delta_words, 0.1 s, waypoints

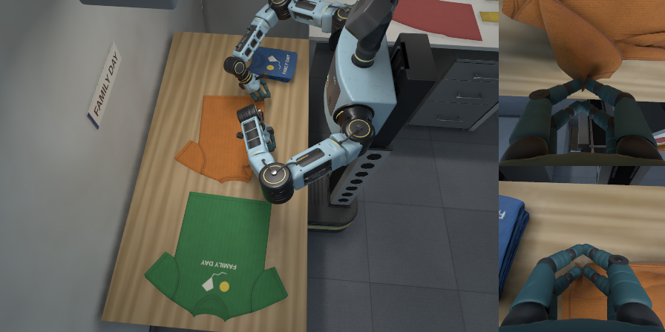R 67 1198 938, 58 82 -1, -3 0 -100, 0, tips 19 -3 131, 19 6 132, -19 8 129, -19 -8 129. L 78 1154 656, 36 93 -1, 2 0 100, 0, tips 19 9 129, 19 -6 128, -19 -5 127, -19 4 127. Base. Camera 2039, 0 90 44, 100 0 0

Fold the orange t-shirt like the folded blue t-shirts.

R right 14 down 4 near 1 tipleft 6t500524483i500462470m500469479r500531478 L right 31 down 2 away 1 ccw 6 tipleft 4t500479488i500528481m500527481r500474482 B500500500
